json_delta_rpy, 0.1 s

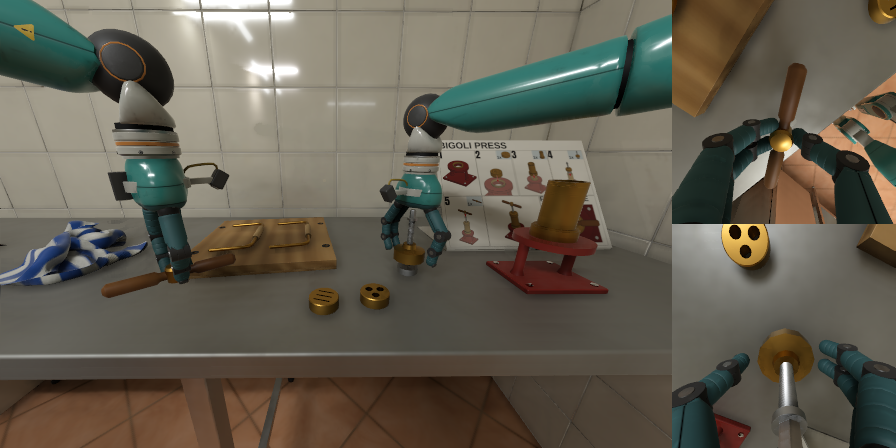R 602 -147 50, 1 1 -100, 84 55 1, 76, tips 0 -47 145, 12 46 147, -12 46 147. L 475 219 78, 1 0 -100, -72 -69 0, 14, tips 0 16 145, 12 -14 146, -12 -18 146. Base. Head 0 17. Camera 196 0 228, 96 0 -30, 0 -100 0

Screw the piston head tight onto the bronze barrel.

{"right": {"grip": 0.55, "thumb": {"thumb_x": 0.0, "thumb_y": 5.3, "thumb_z": 0.2}, "index": {"index_x": 0.0, "index_y": -5.0, "index_z": 0.1}, "middle": {"middle_x": 0.0, "middle_y": -5.8, "middle_z": 0.1}}, "left": {"grip": 0.00}}
